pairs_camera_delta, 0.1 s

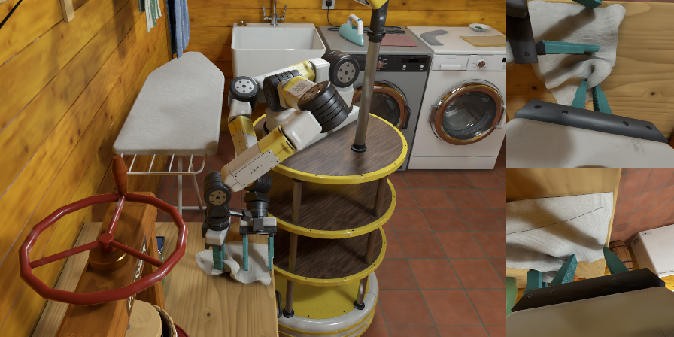R 17 291 1367, 1 95 -30, 100 -1 2, 60. L -98 277 1355, -1 85 53, -19 52 -83, 16. Camera 986, 1 -85 -53

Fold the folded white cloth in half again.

R: position x=-1 y=+2 z=+2 rotation rx=+0.3 ry=+0.0 rz=+0.1 | L: position x=+0 y=+1 z=+0 grip=-2
